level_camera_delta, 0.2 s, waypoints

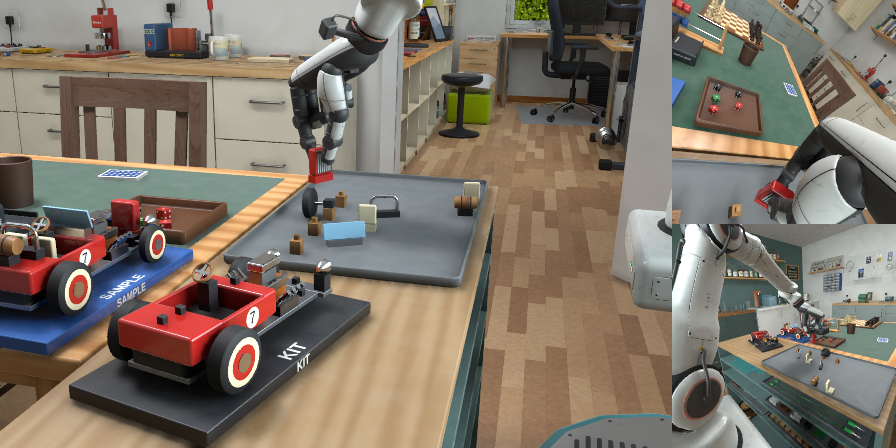R -24 247 1188, 1 100 2, -68 -1 73, 2, tips 22 49 176, 23 82 178, 10 63 89, -15 60 80, -31 60 72. Base. Camera 1137, 0 30 95, 100 -1 0

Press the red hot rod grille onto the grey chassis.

R497498459499473500498t501513496i502487496m500500500r500500500l501500500
